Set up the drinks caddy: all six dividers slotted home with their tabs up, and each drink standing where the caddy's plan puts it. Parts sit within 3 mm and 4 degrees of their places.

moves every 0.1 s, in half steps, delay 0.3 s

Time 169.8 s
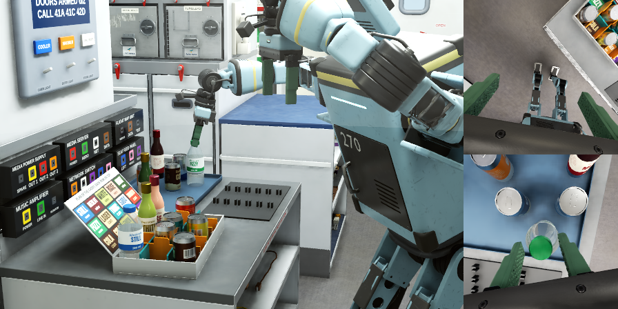C514 R466624773474597498492500600048e556565787 L522554578499600501467499594110e566536525

R500500500500500500495
hold
R500500500500500500495
hold
R500500500500500500495
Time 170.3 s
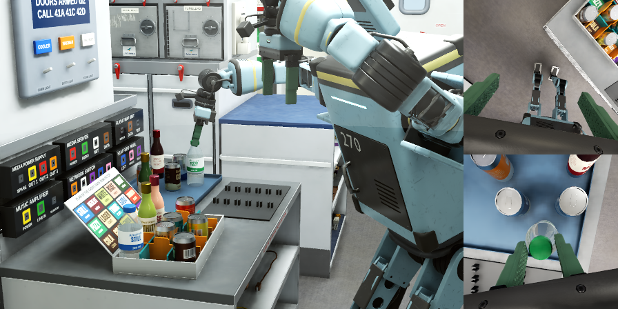C514 R466624773474597498493500600038e556565787 L522554578499600501467499594110e566536525

hold
R500500500500500500495
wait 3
R500486500
R500468500
R501438498
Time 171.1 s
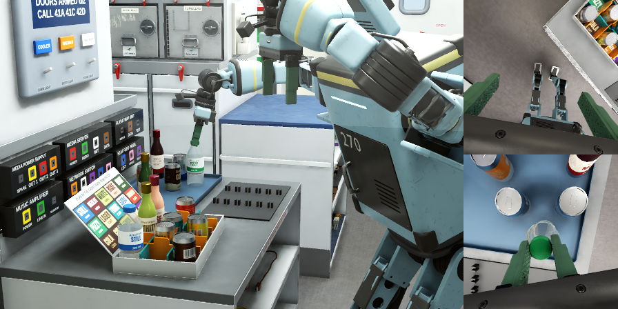C514 R466624773474597498493500600029e556565787 L522554578499600501467499594110e566536525

R501414494
R499404479502498501500
R498406463
R496418440501496503500
R494432421501492503500
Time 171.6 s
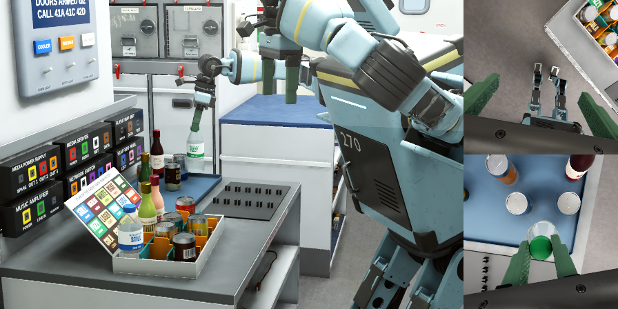C514 R466607771475597498492500600029e555564786 L522554578499600501467499594110e566536525

R496452409501490503500
R496468400501490503500
R495480397501492503500
R494484394501492503500
R494484394501490503500
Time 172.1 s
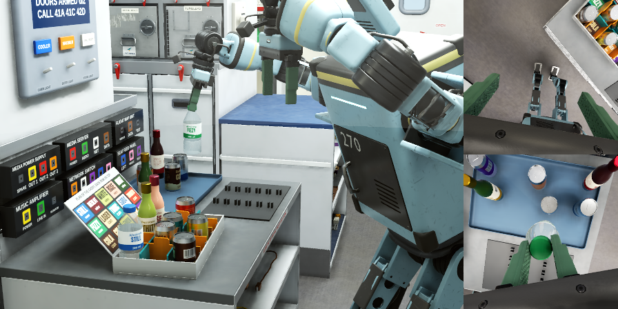C514 R465591752473596498486499599029e547564784 L522554578499600501467499594110e566536525

R494484394501490503500e433496469
R494484394501490503500e432490462
R495482393501490503500
R497484394502490501500
R495484397501492503500
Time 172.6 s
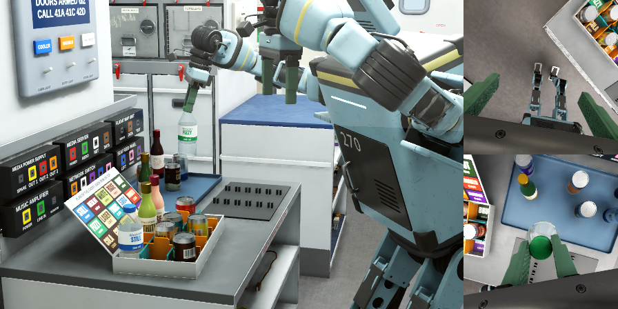C514 R463587720471596496477497597029e527564775 L522554578499600500467499594110e566536525

R494484394501492503500
R494484394501490503500
R493484396501490503500
R496484395501490503500e448480425
R496484395501490503500e454474421
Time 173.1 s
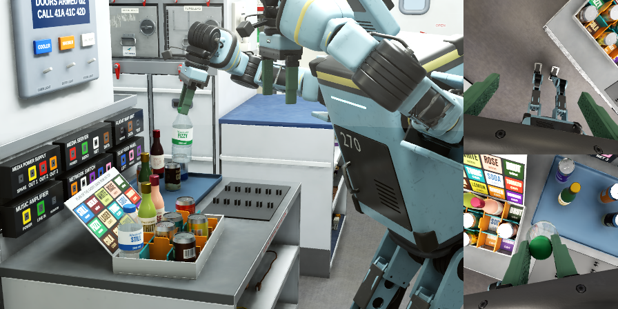C514 R462583693470595495469495595029e511562762 L522554578499600500467499594110e566536525

R496482395501492503500e461466421
R496484395501492503500e467466419
R494482394500490504500e471472414
R495484393498490504500e475478407
R496482395499490502500
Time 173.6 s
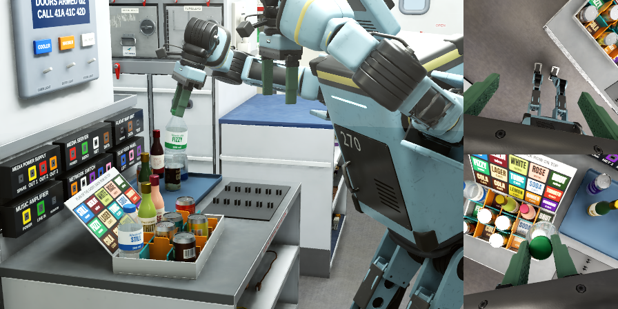C514 R461579661469595493460493592029e495554735 L522554578499600500467499594110e566536525

R495486397501490503500
R496486395500492504500
R497492394501492503500
R496502395501490503500
R494520399500490504500
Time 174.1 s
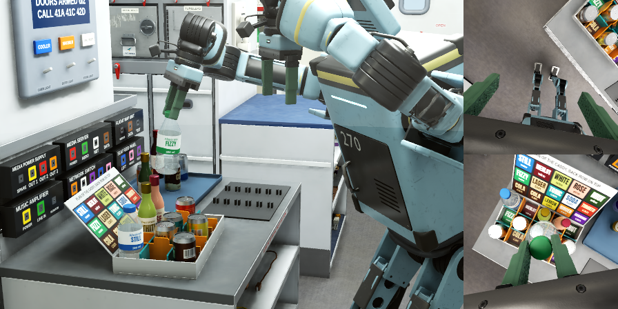C514 R459575632467594491453492588029e490549708 L522554578499600500467499594110e566536525

R495542406498492504500
R496566427499494502500
R498582445
R498590468500496500500
R499586484
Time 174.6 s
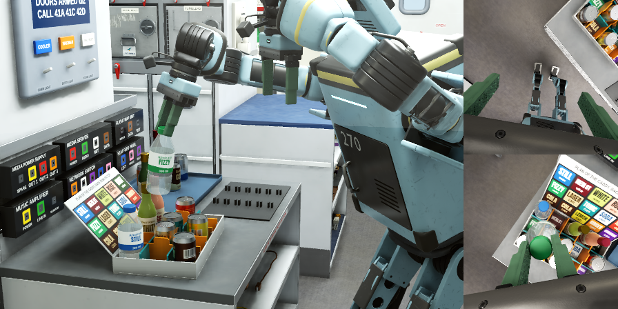C514 R458584605466593488446491584029e492551685 L522554577499600501467499594110e566536525

R500566496
R500540500
R499518502
R502504501
hold
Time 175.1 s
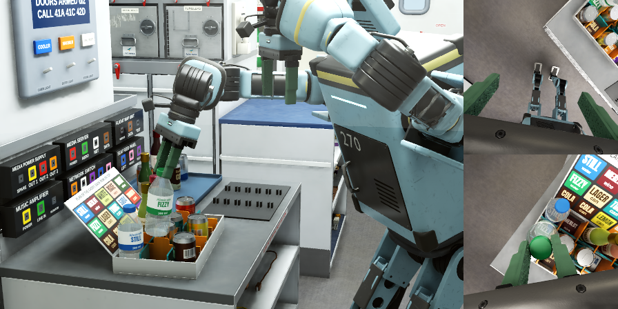C514 R458603600466593488444491583029e491561682 L522554578499600501467499594110e566536525

hold
R500512500
R498522499
R500520500
R500512500
R501512503
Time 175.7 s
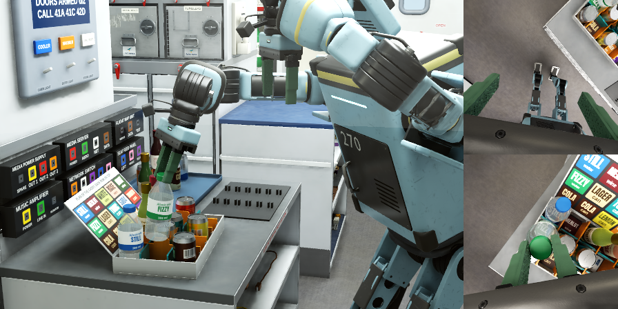C514 R458606600466593488444491583029e491564682 L522554578499600501467499594110e566536525

R500512504
R501512503
R501510503
R504508502
R506506501
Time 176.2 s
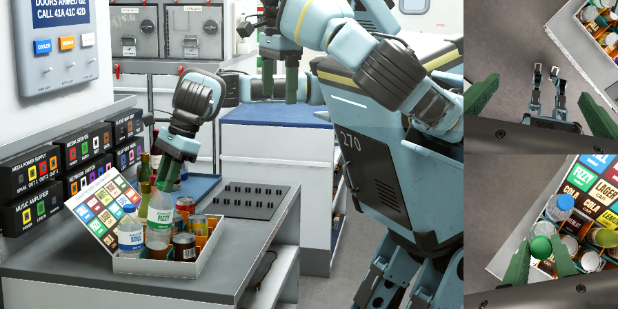C514 R458611601466593488444491583029e491566683 L522554578499600501467499594110e566536525

R504508500
R500508500
R496508500499500497500
R490506502498500495500
R490506502497500492500
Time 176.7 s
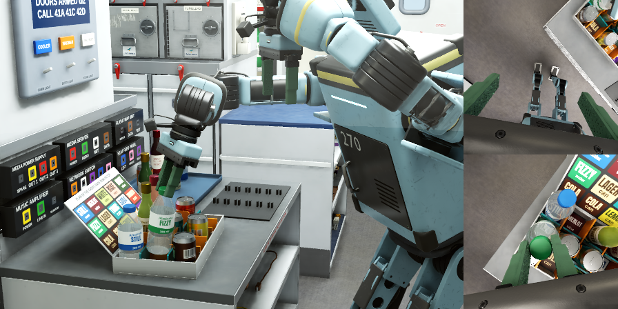C514 R459613601466593488444491583029e491567684 L522554578499600501467499594110e566536525

R489506504498500490500
R492504503
hold
hold
hold
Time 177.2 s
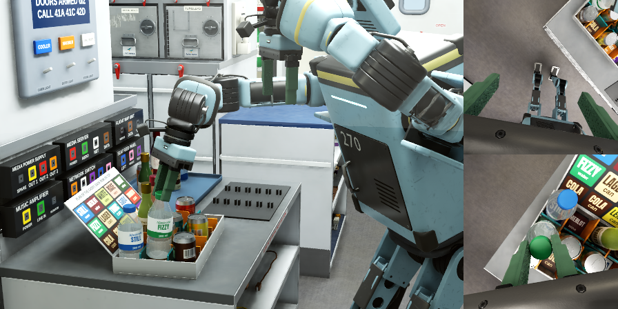C514 R456616602473595486444496583029e491569684 L522554578499600501467499594110e566536525

R491512500499500493500
R484526501497500487500
R488532501497500492500
R496528498499500497500
R501520498
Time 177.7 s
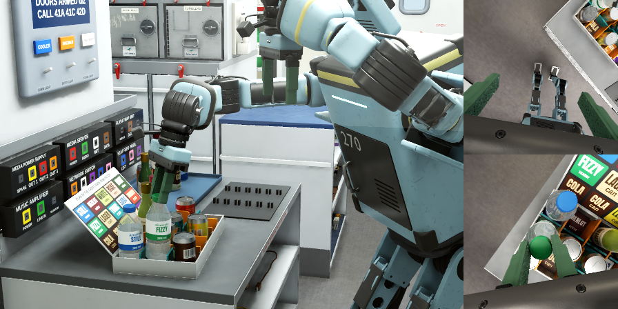C514 R454619602477596486444499583029e491571683 L522554578499600501467499594110e566536525

R503514499
R500506500
hold
hold
hold
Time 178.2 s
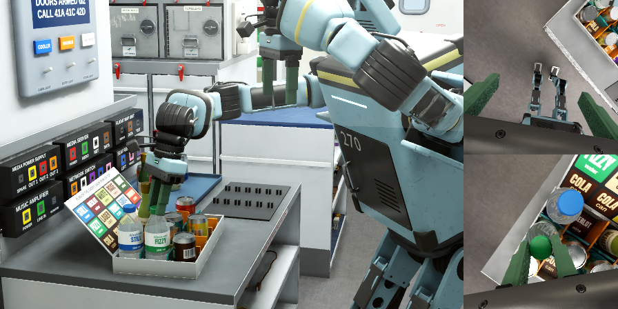C514 R454625602479597485444500583029e491573682 L522554578499600501467499594110e566535525

R500504500500500500512
hold
hold
hold
R500490500500500500527
R500476500
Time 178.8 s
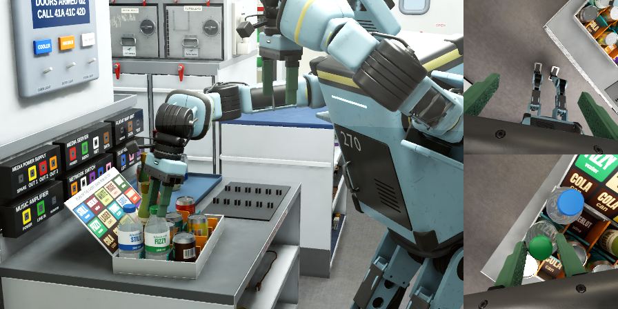C514 R454625602479597485444500583041e491574682 L522554578499600501467499594110e566536525

R500452504
R500430513500502500500
R499432542502504501500
R498462577502506501500
R494488602500510500500
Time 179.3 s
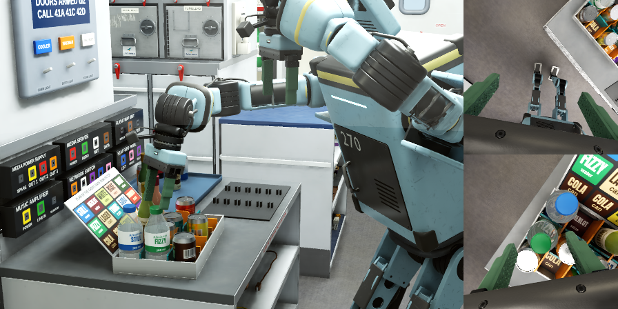C514 R453615603479597485444501583068e491569683 L522554577499600501467499594110e566536525

R495504609498512499500
R496510612501510498500
R497510610501510498500
R496508607500510500500e513500600
R497510610500510500500
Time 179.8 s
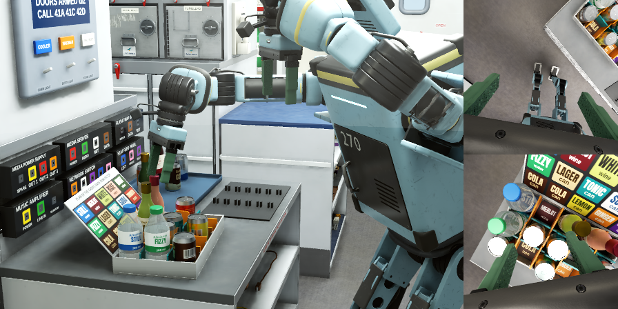C514 R452611629477597487452500588068e488568709 L522554578499600501467499594110e566536525

R497510610501510498500
R496510607501510498500
R495510609501510498500
R495510609500510500500
R497510610500512500500
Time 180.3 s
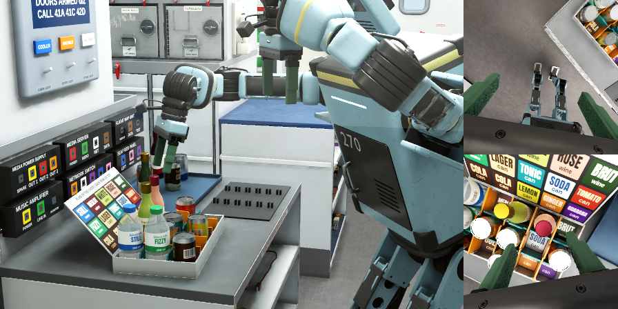C514 R451613660476597489461500592068e494569736 L522554578499600501467499594110e566536525

R498510608502512501500
R496510607502510501500e551494568
R495510609501510498500e555492565
R495508609501510498500
R497510610500510500500
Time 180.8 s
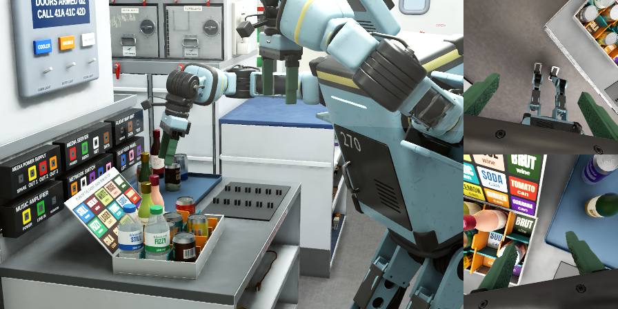C514 R450616687475596492469500595068e504571754 L522554578499600501467499594110e566536525

R495510609500510500500
R495510609500510500500
R495510609500512500500
R498510608500512500500
R497508610500510500500
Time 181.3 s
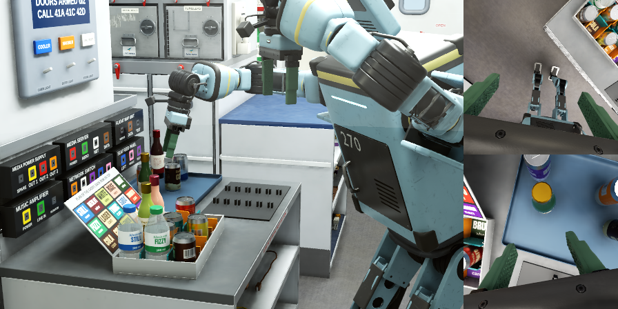C514 R449619721475597495479500598068e523569772 L522554578499600501467499594110e566536525

R497508610500510500500
R496514603500510500500
R496522594500508500500
R497528570500508500500
R498532535
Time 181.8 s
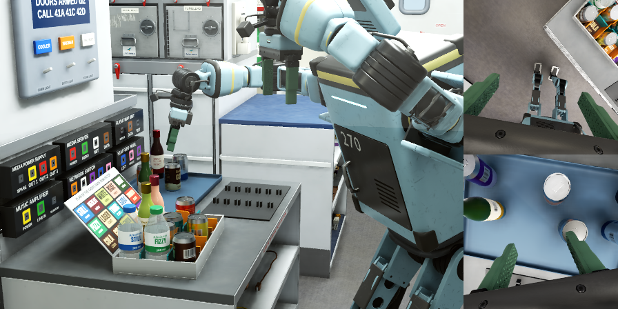C514 R448622751474597497490500599068e534568779 L522554578499600501467499594110e566536525

R498526513
R499512502
hold
hold
hold
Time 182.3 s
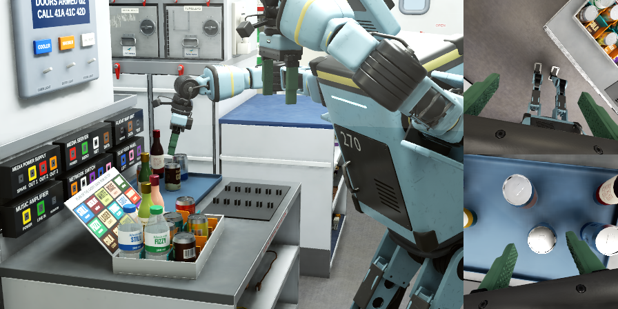C514 R447628761474597498493500600068e536568780 L522554578499600501467499594110e566536525

R500512500
R501528498
R501546498
R500556500
R500548500
R501534498
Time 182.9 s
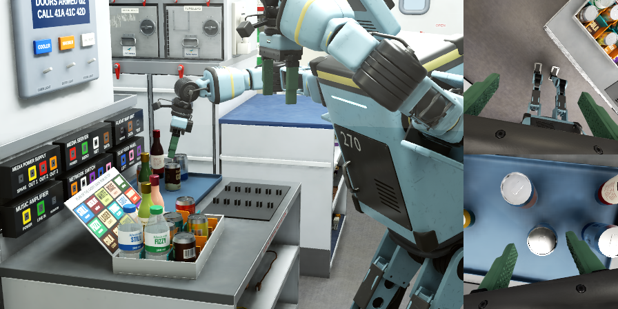C514 R447632760474597498493500600068e535569780 L522554578499600501467499594110e566536525

R501518498
hold
hold
R500500500500500500495
hold
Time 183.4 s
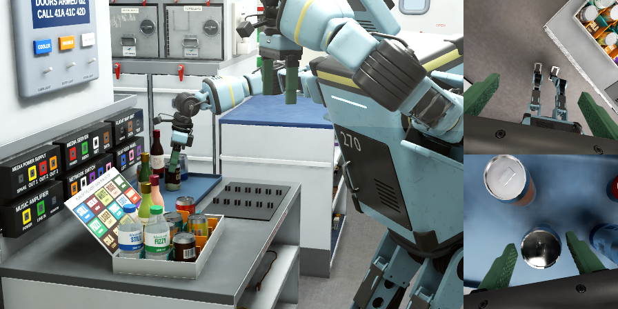C514 R448642760474597498493500600068e534570779 L522554578499600501467499594110e566536525

R500500500500500500495
R500500500500500500495
hold
R500500500500500500495
hold
R500498500500500500495
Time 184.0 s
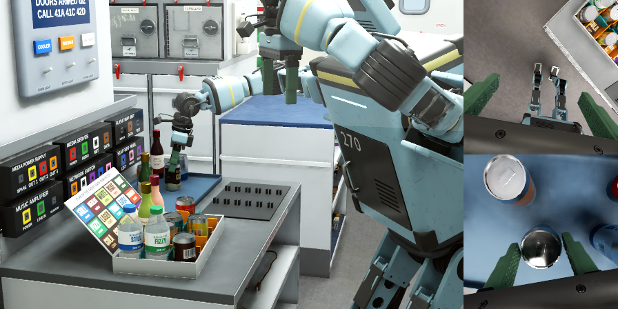C514 R448642760474597498493500600058e534570779 L522554578499600501467499594110e566536525

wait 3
R500500500500500500495
hold
hold
R500484500
R500466500
R501442494
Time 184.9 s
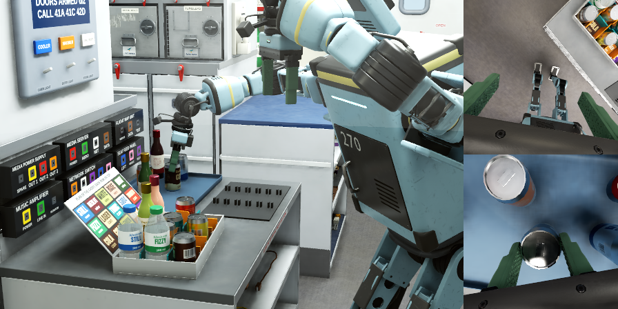C514 R448642760474597498493500600051e534570779 L522554578499600501467499594110e566536525

R503428479500498500500
R511438447502494501500
R515460416502490501500
R517474399500490500500
R517480394498490499500
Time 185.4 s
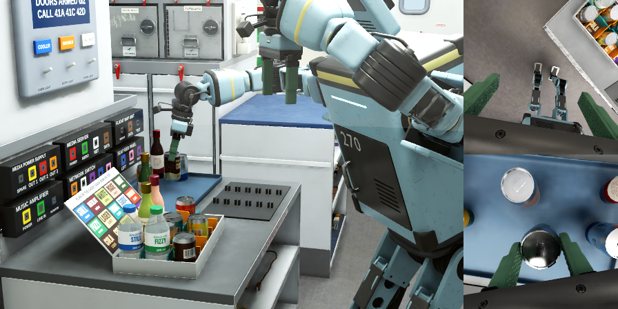C514 R448629757474597498492500600051e536568780 L522554578499600501467499594110e566536525

R517482394498488499500e468502484
R517480397500488500500e463498480
R517480397500490500500e459500475
R518482395500490500500e454502471
R518480395500488500500
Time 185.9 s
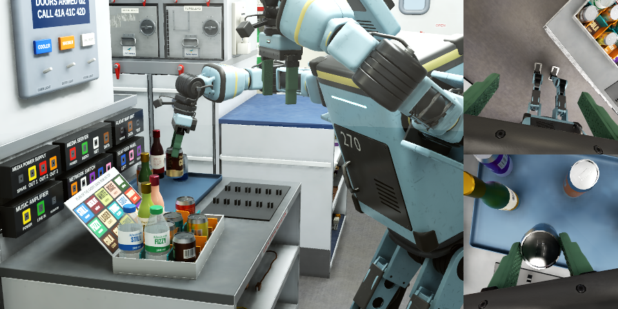C514 R453622729474597495481500598051e528569776 L522554578499600501467499594110e566535525

R517480397500488500500
R516480396500490500500
R517482397500490500500
R518482395498488499500
R517480397498488499500e447494436
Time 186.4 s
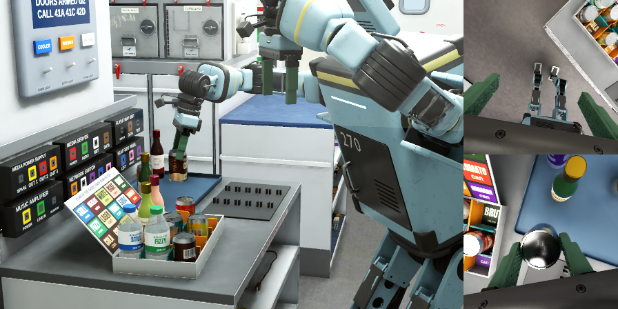C514 R457617703475597493472500596051e517569768 L522554578499600501467499594110e566536525

R517480397500490500500e448490430
R518480395500490500500e449490423
R517484397500488500500e453494419
R516480396499488502500e459492417
R516478396499490502500e463488412
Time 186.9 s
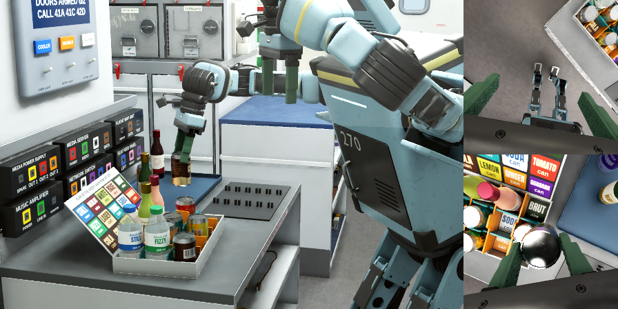C514 R462612674476597490463500593051e502569751 L522553578499600500467499594110e566535525

R518480395500490500500e469488409
R517480397498488499500e476488408
R517482397498488499500
R517494397500490500500
R517508402499490502500
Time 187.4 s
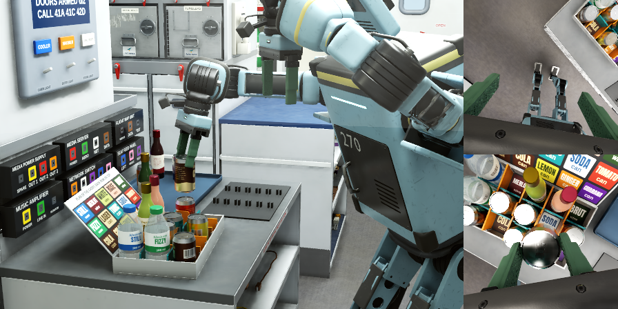C514 R468607641477597488452500588051e490565721 L522553578499600500467499594110e566535525

R514538422499492502500
R509562451500494500500
R503556477
R501540494
R500520500
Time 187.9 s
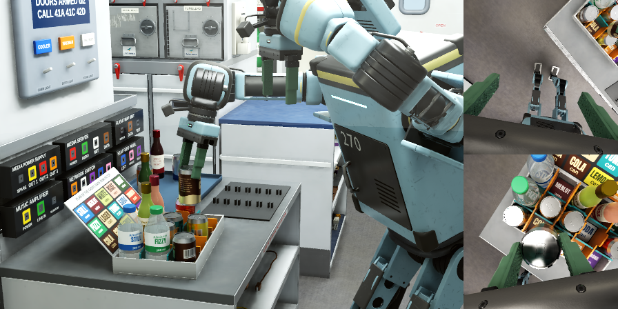C514 R472611616478597486444500583051e488568700 L522554577499600501467499594110e566536525

hold
hold
hold
R500518500
R500536500
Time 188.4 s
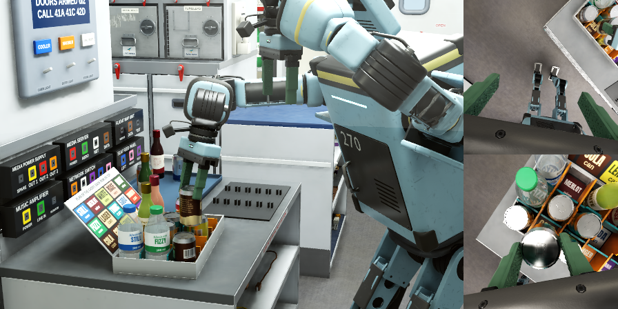C514 R472618615479597485444500583051e488571699 L522554578499600501467499594110e566535525

R502550501498500499500
R499552502
R500556500
R500556500
R503550499
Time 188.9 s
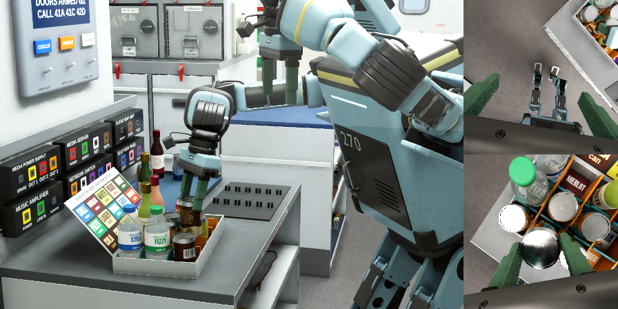C514 R472629615479597485444501583051e489577700 L522554578499600501467499594110e566536525

R502540501
R500526500
R500516500
R500508500
R500502500
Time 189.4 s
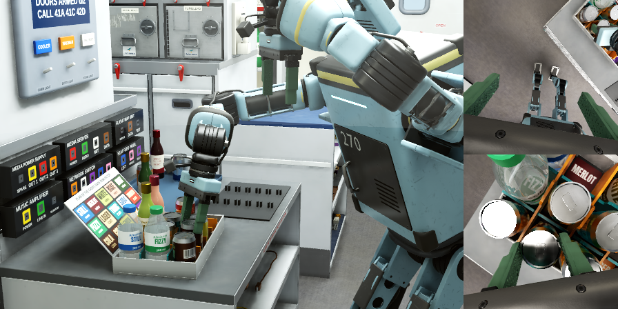C514 R473641615479597485444501583051e490583700 L522554578499600501467499594110e566536525

hold
hold
R500500500500500500511
hold
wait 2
R500492500e496488498
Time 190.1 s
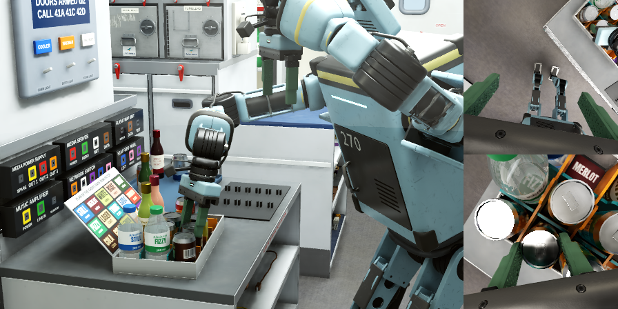C514 R473642615479597485444501583062e490584700 L522554578499600501467499594110e566536525

R500478500
R500456509
R497434523500502500500
R494440548500504500506
R490470582500508500500
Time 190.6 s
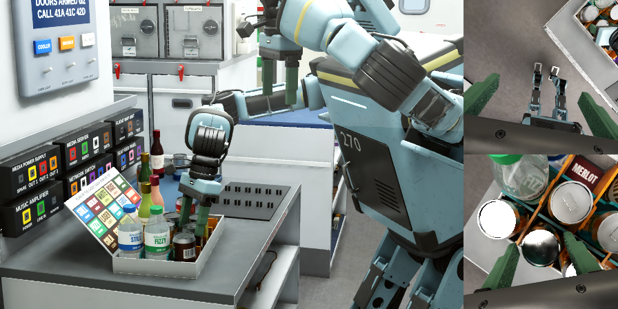C514 R473640615479597485444501583062e489582700 L522554578499600501467499594110e566536525

R489494604501510498500
R487498607500508500500
R487498607500508500500
R489498608503510499500e528490596
R488498610503510499500e533486595
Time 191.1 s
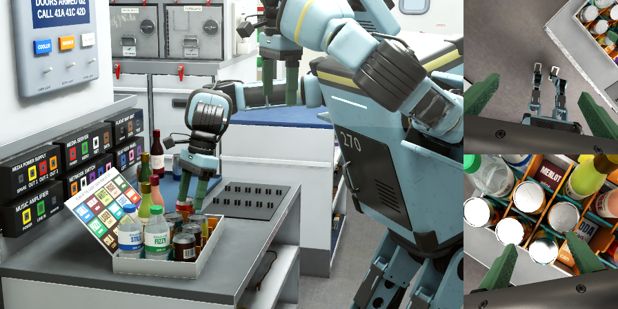C514 R470629635478597486449501586068e490576722 L522554578499600501467499594110e566536525

R487498607500510500500e542490592
R489500608500510500500e548494588
R487498607500510500500e552490584
R489500608501510498500
R488498606500508500500
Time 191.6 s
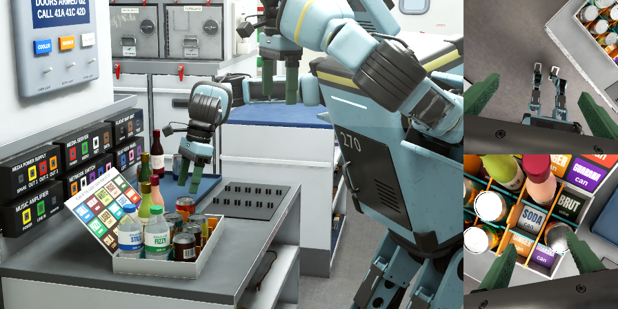C514 R466628665476596488457500590068e501574748 L522554578499600501467499594110e566536525

R488498606500508500500
R486498609501510498500
R487498607500510500500
R487500607502510501500
R487498607502510501500
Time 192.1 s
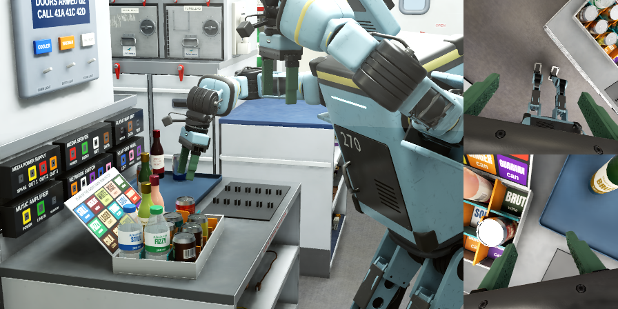C514 R463627695476597490465501594068e517572768 L522554578499600501467499594110e566536525

R487498607500510500500
R489498608500510500500
R489498608500510500500
R487498607500508500500
R487498607500508500500
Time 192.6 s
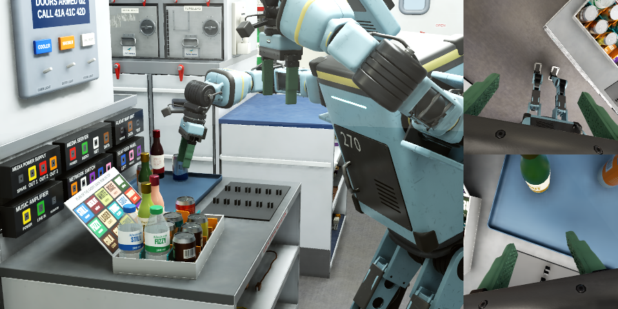C514 R460627722475597493473500596068e531569778 L522554578499600501467499594110e566536525

R487498607500510500500
R487498607500510500500
R487498607502510501500
R487498607502510501500
R488498606500510500500
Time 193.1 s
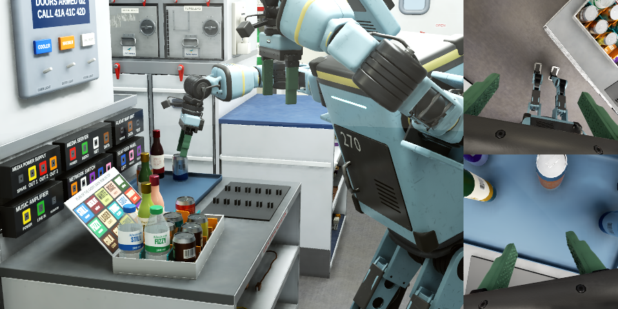C514 R456626752475597495482501598068e542566783 L522554578499600501467499594110e566536525

R489498599500508500500
R490504578500506500500
R493514546503504499500
R497516521
R499508506500502500500
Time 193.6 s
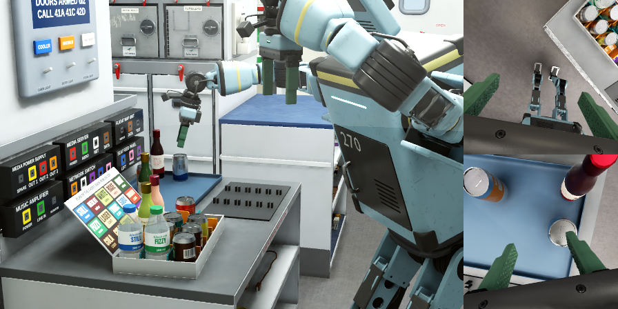C514 R453626784474597497491501600068e543566783 L522554578499600501467499594110e566536525

hold
hold
R500512500
R498528499
R498546499
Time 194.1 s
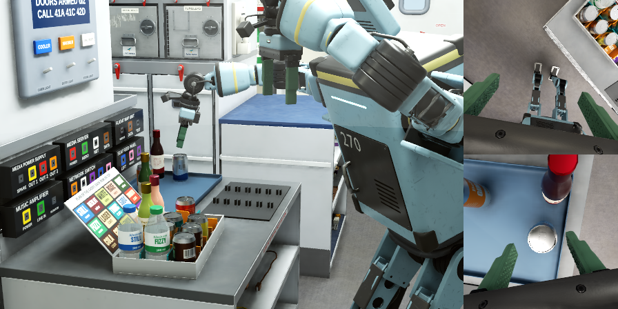C514 R452628789475597498493500600068e542566783 L522554578499600501467499594110e566536525

R498556499
R500550500
R500534500
R500516500
hold
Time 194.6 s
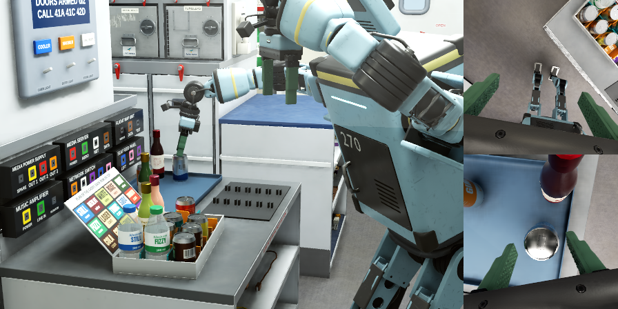C514 R452639788475597498493500600068e540568782 L522554578499600501467499594110e566536525

hold
R500500500502500501495
hold
hold
hold
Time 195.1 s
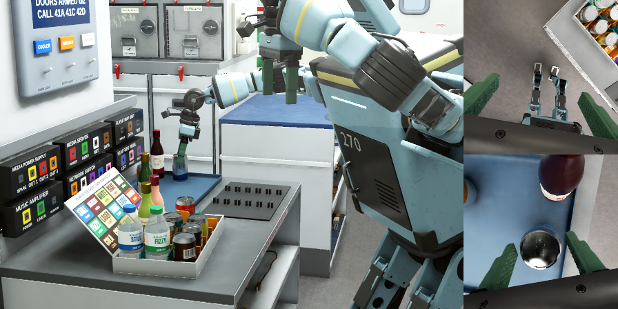C514 R452642789474597498493500600068e540568782 L522554578499600501467499594110e566536525

R500500500500500500495
hold
R500500500500500500495
hold
R501500498500500500495
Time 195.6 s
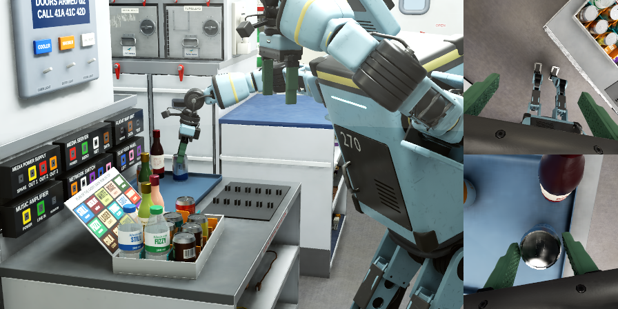C514 R452642789474597499493499600058e540568782 L522554578499600501467499594110e566536525

hold
R500500500
hold
R500500500500500500495
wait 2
R500484500
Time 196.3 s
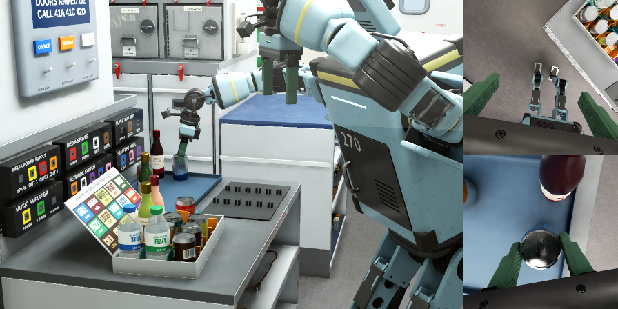C514 R452642788474597499493499600052e540568782 L522554578499600501467499594110e566536525

R501468498
R501450489
R503442470500496500500
R504452437500492500500
R507472410500490500500
R509482397500490500500
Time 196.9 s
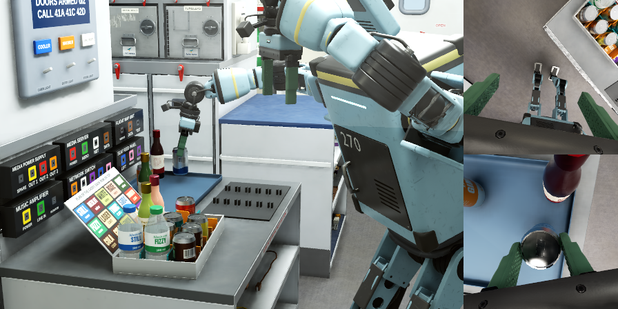C514 R452633785474597498492499600051e542566783 L522554578499600501467499594110e566536525

R508482394498488499500
R507482396498488499500
R509484397500488500500
R509484397500488500500
R509482397498490499500
